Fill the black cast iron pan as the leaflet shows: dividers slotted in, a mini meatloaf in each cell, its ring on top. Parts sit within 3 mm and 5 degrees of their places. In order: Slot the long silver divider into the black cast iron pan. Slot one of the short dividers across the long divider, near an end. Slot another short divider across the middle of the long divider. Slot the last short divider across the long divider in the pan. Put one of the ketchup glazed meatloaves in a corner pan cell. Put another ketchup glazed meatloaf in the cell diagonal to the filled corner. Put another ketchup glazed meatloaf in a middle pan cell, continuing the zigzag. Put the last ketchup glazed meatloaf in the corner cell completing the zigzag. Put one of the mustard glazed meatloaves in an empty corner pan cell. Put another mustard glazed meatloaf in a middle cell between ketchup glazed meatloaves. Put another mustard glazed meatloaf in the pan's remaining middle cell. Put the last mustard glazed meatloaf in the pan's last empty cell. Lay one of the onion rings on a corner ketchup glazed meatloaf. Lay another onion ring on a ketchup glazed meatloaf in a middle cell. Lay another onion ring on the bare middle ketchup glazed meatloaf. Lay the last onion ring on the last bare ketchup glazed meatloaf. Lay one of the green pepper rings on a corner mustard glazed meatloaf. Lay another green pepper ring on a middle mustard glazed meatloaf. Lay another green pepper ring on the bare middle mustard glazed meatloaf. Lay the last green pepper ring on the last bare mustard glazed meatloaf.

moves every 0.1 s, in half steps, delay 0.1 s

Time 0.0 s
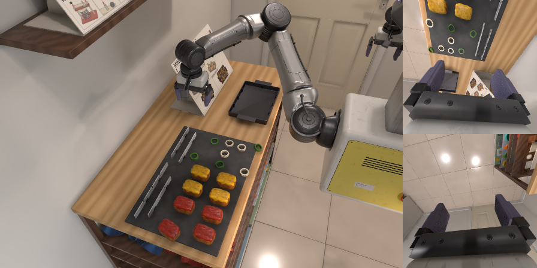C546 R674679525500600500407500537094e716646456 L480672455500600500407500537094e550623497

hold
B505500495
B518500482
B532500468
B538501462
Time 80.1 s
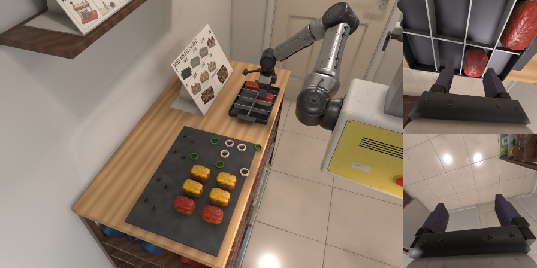C546 R694679533500600500412500547094e729646460 L560732540500600500540500592065e616633515

L423484426500496500500
L422492423500496500500
L423498419500494500500
L426500416500494500500e415484512
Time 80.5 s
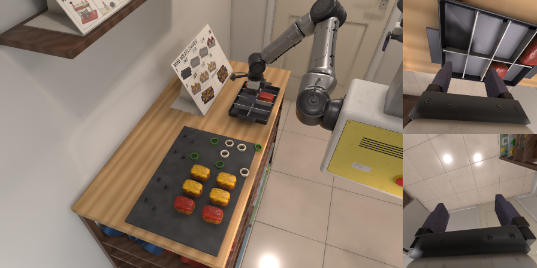C546 R694679533500600500412500547094e729646460 L543729525500600500537499593068e604627517

L428500415500494500500e411486509
L431500413500494500500e412494507
L434500410498494501500e413498503
L436500408498494501500
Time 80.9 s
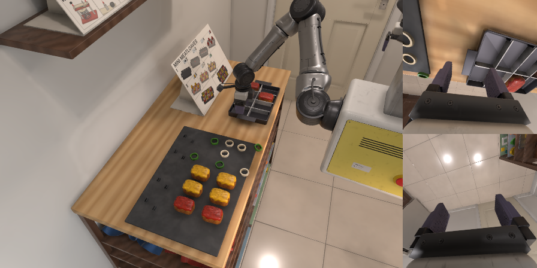C546 R694679533500600500412500547094e729646460 L528729506501600501533499595068e586624519

L438500407500494500500
L443500406500494500500
L446500402500494500500
L450500401500494500500
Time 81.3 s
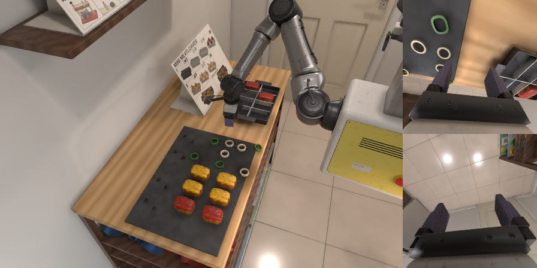C546 R694679533500600500412500547094e729646460 L515729486500600500529499596068e566625519

L453500398500494502500
L455500396500494502500e405522477
L459500397498494500500e404526470
L464500396498494500500
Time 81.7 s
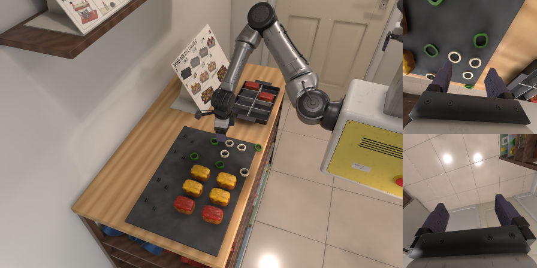C546 R695679533500600500412500547094e729646460 L505729464500600501524499597068e545629515

L466500393500494500500
L471502392500494500500
L473500391500494502500
L477500391500494502500
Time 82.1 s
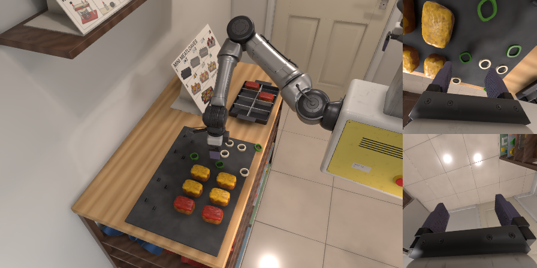C546 R694679533500600500412500547094e729646460 L498729442501600500520499598068e525638507

L481500390500494500500
L483502391500494500500
L488502388
L492502389
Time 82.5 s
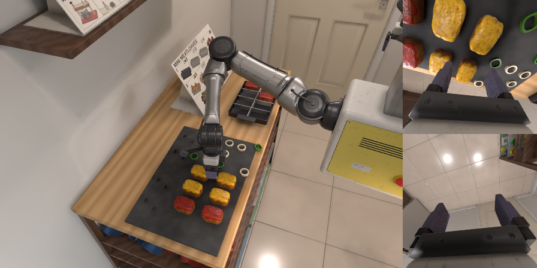C546 R694679533500600500412500547094e729646460 L494729418500600501516499599068e507651495

L494502389
L496506390
L499512393
L503518402
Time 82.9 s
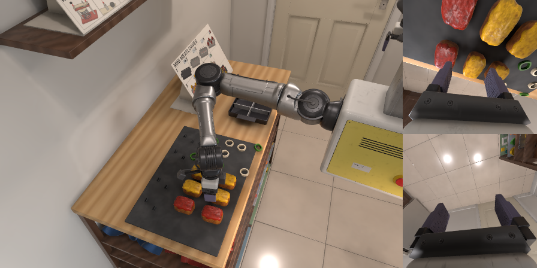C546 R694679533500600500412500547094e729646460 L493730395500600501516499599068e494667477

L504524433
L503528464
L499524487
L500516498
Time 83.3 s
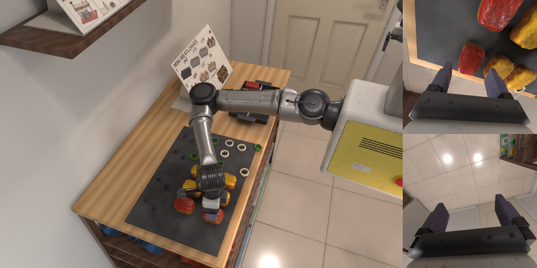C546 R694679533500600500412500547094e729646460 L493735382500600501516499599068e489678463

hold
hold
L500500500
hold
L498502500500502500495
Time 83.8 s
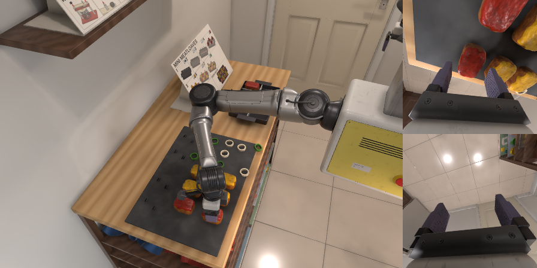C546 R694679533500600500412500547094e729646460 L493736382500600501516499599068e489679463

L495506503500510500500
L495512505500520500500
L497516505500522500500
L500520502500518500500
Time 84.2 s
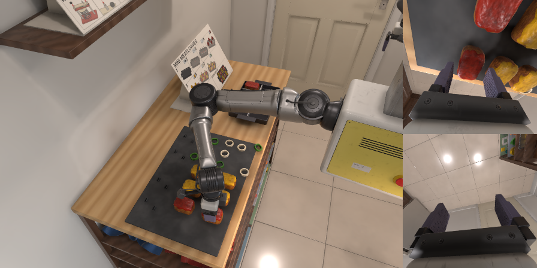C546 R694679533500600500412500547094e729646460 L493738383500600501525499597063e489679463

L500522500498510500500
L500520500
L500512502
L500506500
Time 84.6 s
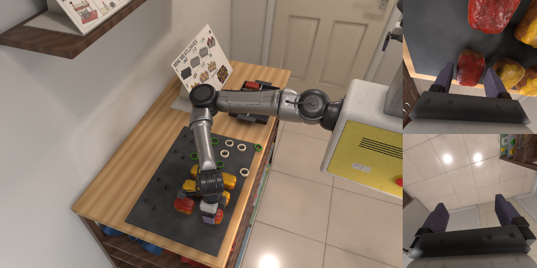C546 R694679533500600500412500547094e729646460 L493742383500600500531500595063e489680463

hold
L500500500502500500482
hold
hold
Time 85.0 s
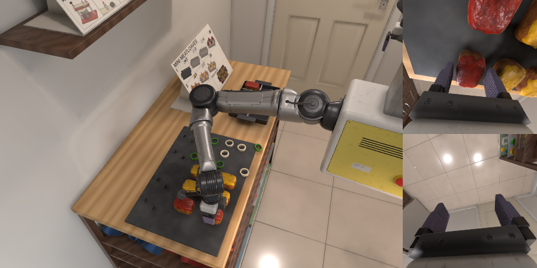C546 R694679533500600500412500547094e729646460 L493743383500600501531499595063e489680463

hold
hold
hold
hold
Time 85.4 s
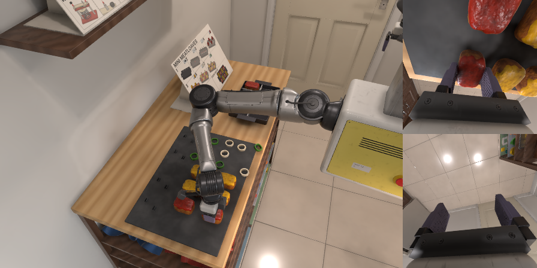C546 R694679533500600500412500547094e729646460 L493742383500600501531499595049e489680463

hold
L500500500500500500496
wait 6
L500484500
L500466500
L498448500
L499438504
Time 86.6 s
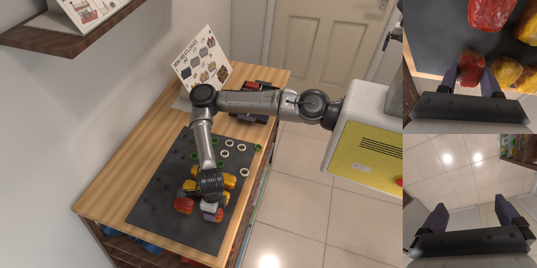C546 R695679533500600500412500547094e729646460 L493739383500600501531499595048e489679463

L502444527
L503458556
L504474583500502500500
L506484602
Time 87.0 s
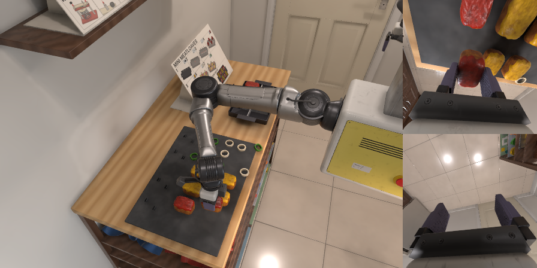C546 R694679533500600500412500547094e729646460 L493728388500600500531500595048e491673470

L508492611
L510494612500502498500
L512496610
L514498611500502500500
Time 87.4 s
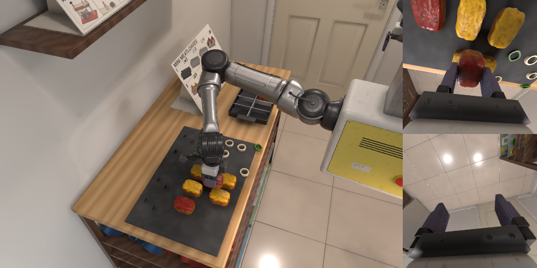C546 R694679533500600500412500547094e729646460 L495726411500600500533500595048e502657489

L516498611500502500500
L519496610500504500500
L521496610
L522498610500502500500
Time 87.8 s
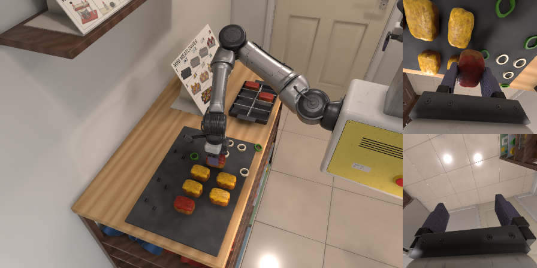C546 R694679533500600500412500547094e729646460 L498725435500600500534500594048e519642504

L525498609500502500500
L527496608500504500500
L527496608e596462528
L529498608
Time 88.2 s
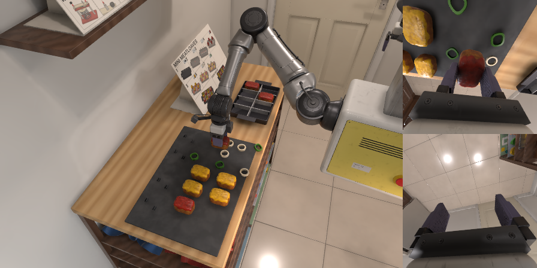C546 R694679533500600500412500547094e729646460 L504725458500600500536500593048e541632514

L532498607502502499500
L534496605
L536496606500502500500
L538498606500502500500
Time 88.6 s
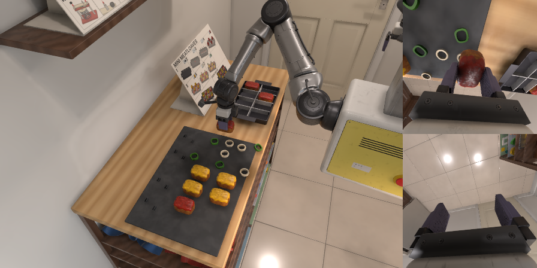C546 R694679533500600500412500547094e729646460 L510725481500600500537500593048e561627519

L540498605500504500500
L541496603502504500500
L543496603
L545498604e570508499
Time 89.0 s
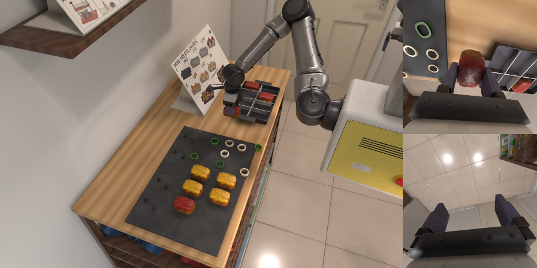C546 R694679533500600500412500547094e729646460 L519724503500600500540500592048e581627521

L548500600e564512497
L548502598e560518498
L549508594e553524501
L545516585e543528502
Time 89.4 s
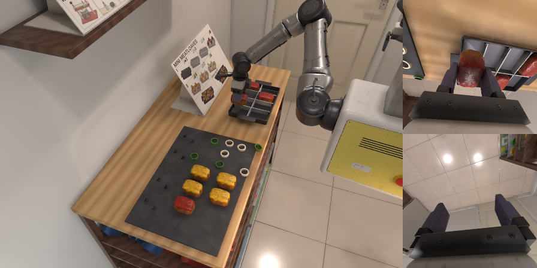C546 R694679533500600500412500547094e729646460 L529724524500600500540500592048e595630521

L530524561
L517528533
L505522512
L501514502
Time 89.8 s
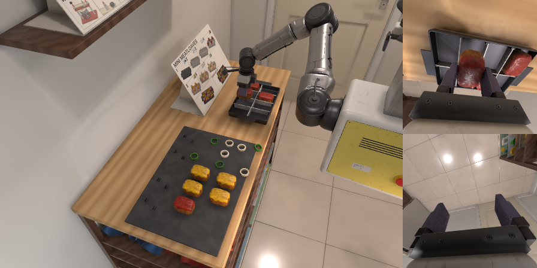C546 R695679533500600500412500547094e729646460 L536729538500600500540500592048e602636522

hold
L498500500
hold
hold
L500518500
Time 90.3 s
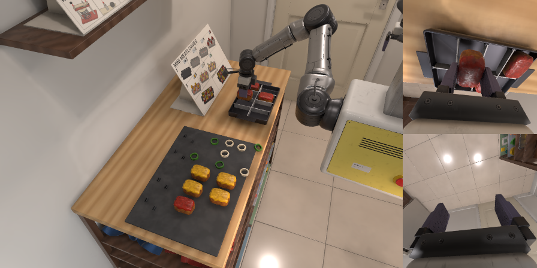C546 R694679533500600500412500547094e729646460 L536731538500600501540500592048e601637522

L500538500
L500546500
L500544500
L500534500
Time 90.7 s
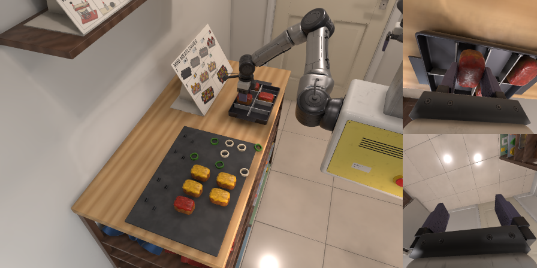C546 R694679533500600500412500547094e729646460 L536739538500600500540500592048e600641524

L500524500500500500510
L500512500500500500508
hold
hold
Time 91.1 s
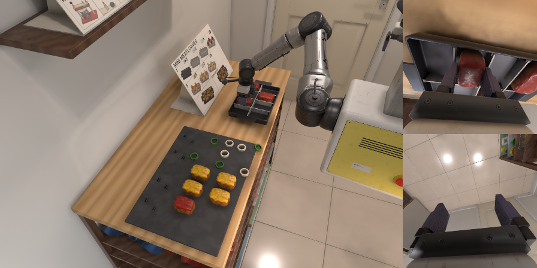C546 R694679533500600500412500547094e729646460 L536743538500600500540500592049e599645525

hold
hold
hold
hold
L500480500
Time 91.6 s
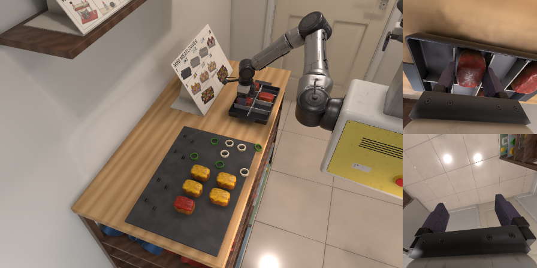C546 R694679533500600500412500547094e729646460 L536743538500600500540500592056e599645525

L499458498500502500512
L492446484
L484448465
L472458440e476456490
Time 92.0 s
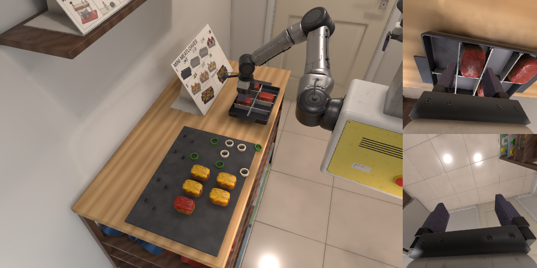C546 R695679533500600500412500547094e729646460 L535734536500600501541500591058e600640523

L462470419
L453484404
L452494400
L451498397
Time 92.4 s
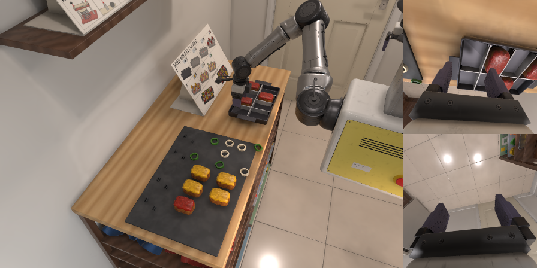C546 R694679533500600500412500547094e729646460 L527729518500600501541499591068e592632522

L451498397
L451500397e414494498
L452500400e409498494
L453500398e407504492
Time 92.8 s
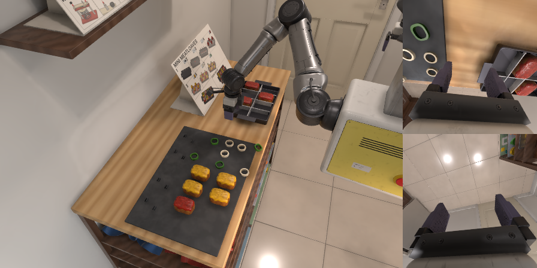C546 R694679533500600500412500547094e729646460 L516729496500600501541499591068e576630522

L453500398
L453500398
L450500399
L450500399
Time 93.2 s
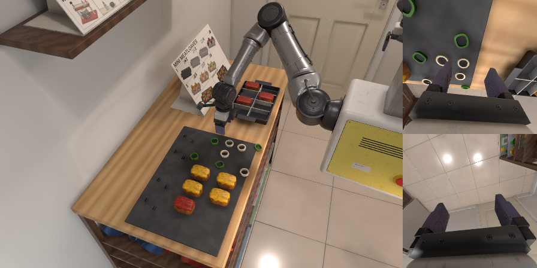C546 R694679533500600500412500547094e729646460 L506729475500600501541499591068e556632520

L451500397
L453500398
L452502400
L452502400
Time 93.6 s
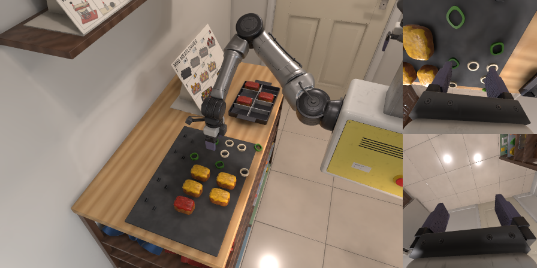C546 R694679533500600500412500547094e729646460 L496729453500600501541499591068e534639514

L453500398
L453500398
L451500397
L451500397
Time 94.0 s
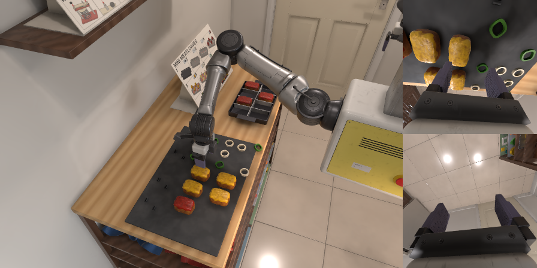C546 R694679533500600500412500547094e729646460 L485729432500600501541499591068e515649503

L453500398
L452502400
L452506400
L454512402
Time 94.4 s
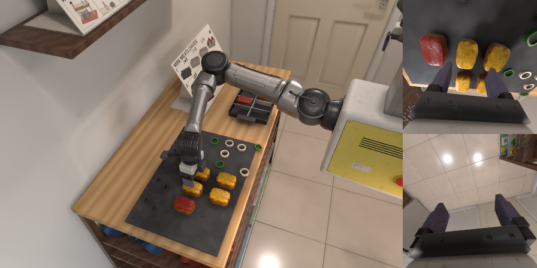C546 R694679533500600500412500547094e729646460 L475729410500600501541499591068e500661487

L460518412
L472526440
L483530467
L493524488
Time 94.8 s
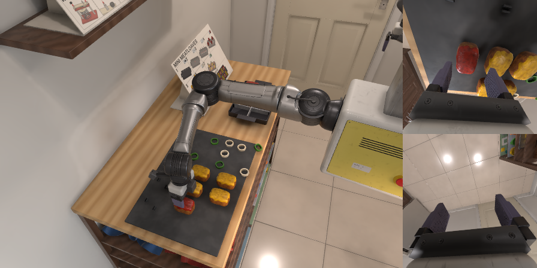C546 R694679533500600500412500547094e729646460 L467733394500600501541499591068e491672471

L497514497
L500506502
hold
hold
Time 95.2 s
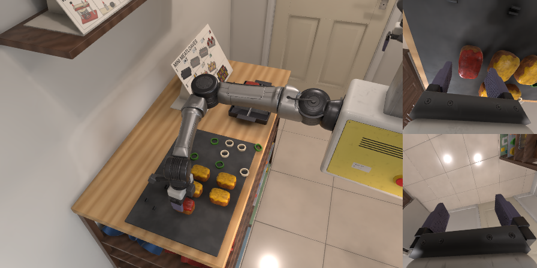C546 R694679533500600500412500547094e729646460 L467736393500600500541500591068e491673469

hold
L500514500500496500491
L502528500500494500500
L502532500
L502526500
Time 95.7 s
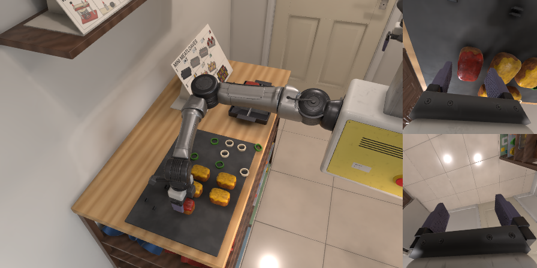C546 R694679533500600500412500547094e729646460 L467739393500600500538500592068e490674469

L500514500
hold
hold
L500500500500500500486
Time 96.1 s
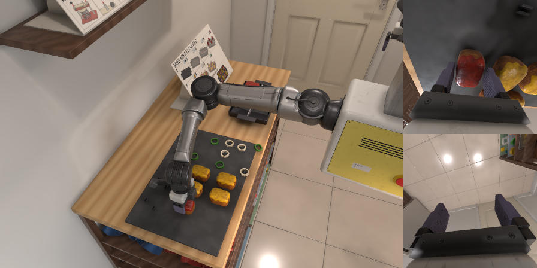C546 R694679533500600500412500547094e729646460 L467742393500600500538500592059e490675468

hold
hold
hold
hold
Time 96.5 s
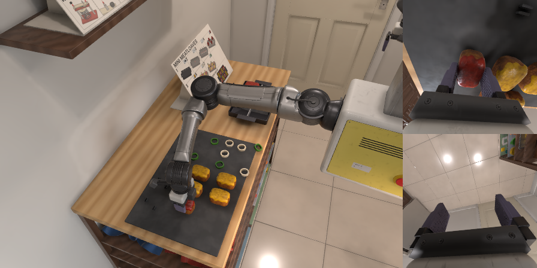C546 R694679533500600500412500547094e729646460 L467742393500600500538500592048e490675468

L500500500500500500496
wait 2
L500484500
L500466500
L500448500
L501438504
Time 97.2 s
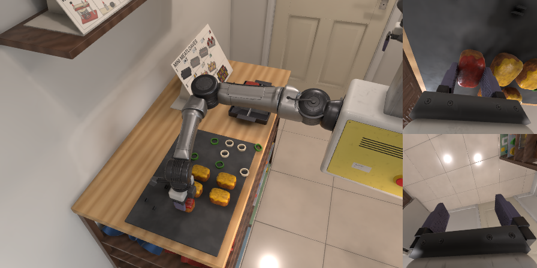C546 R695679533500600500412500547094e729646460 L467738393500600500538500592048e491674469

L508444525
L514458551
L524474580
L532484596
